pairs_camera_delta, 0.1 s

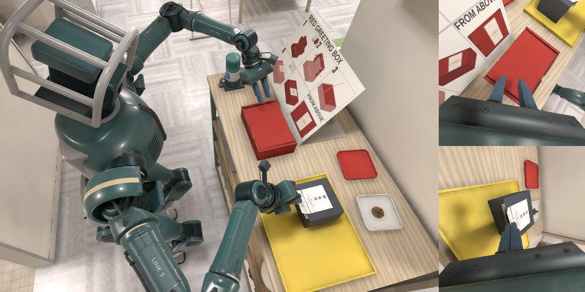R 225 158 805, 72 20 66, 65 -54 -54, 0. L 162 -180 1003, 36 80 48, -77 55 -34, 27. Base. Camera 878, -2 -54 -84

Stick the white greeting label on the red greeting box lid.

R: position x=+2 y=-4 z=-7 rotation rx=+0.0 ry=+0.0 rz=+0.3 grip=+1 | L: position x=+1 y=+0 z=+0 rotation rx=+0.1 ry=-0.1 rz=-0.1 | base forward=+0 left=+0 turn_left=+0.0
